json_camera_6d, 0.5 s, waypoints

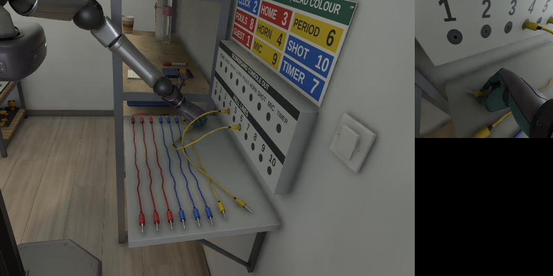R -30 -70 1278, 20 48 85, 83 37 -41, 0, tips 16 36 124, 16 59 125, 6 44 69, -10 40 61, -20 39 55. Base. Camera 607, 13 -85 -51
{"arm": {"position": [-0.030, -0.070, 1.278], "rotation": [0.518, -0.791, 0.325, 0.831, 0.375, -0.411], "gripper": 0.000, "thumb": [0.016, 0.036, 0.124], "index": [0.016, 0.059, 0.125], "middle": [0.006, 0.044, 0.069], "ring": [-0.010, 0.040, 0.061], "little": [-0.020, 0.039, 0.055]}, "base": [0.000, 0.000, 0.000]}

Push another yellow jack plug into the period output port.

{"arm": {"position": [-0.039, -0.079, 1.267], "rotation": [0.549, -0.763, 0.341, 0.816, 0.400, -0.417], "gripper": 0.000, "thumb": [0.019, 0.067, 0.109], "index": [0.022, 0.029, 0.109], "middle": [0.006, 0.044, 0.064], "ring": [-0.009, 0.041, 0.057], "little": [-0.021, 0.039, 0.052]}, "base": [0.000, 0.000, 0.000]}
